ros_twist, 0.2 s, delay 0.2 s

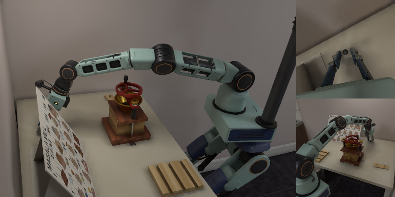R 837 5 28, 42 0 -91, 1 -100 0, 37. Camera 648 1057 783, -19 -85 -50, -98 16 11

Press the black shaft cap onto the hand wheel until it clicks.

twist: {linear: {x: 0.000, y: 0.000, z: -0.003}, angular: {x: 0.00, y: 0.00, z: 0.00}}
gripper: {position: 0.009}
